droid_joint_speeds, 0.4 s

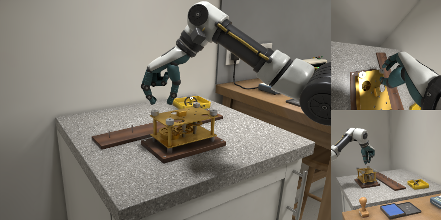R joints 28 24 94 37 -84 -16, 558 -331 1007, 2 1 -100, 93 36 3, 28, tips 15 25 124, 24 68 125, 6 68 125, -10 40 66, -22 39 60. Torso joints 440. Base. Camera 200 306 1227, 45 -83 -32, -88 -48 0

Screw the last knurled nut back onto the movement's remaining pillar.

[0.14, -0.05, -0.24, 0.03, -0.03, -0.25, 0.76, 0.001, 0.005, -0.001, 0.000, -0.006, -0.001, 0.000, -0.006, -0.001, 0.000, 0.000, 0.000, 0.000, 0.000, 0.000, 0.000, 0.000, 0.000, 0.000]
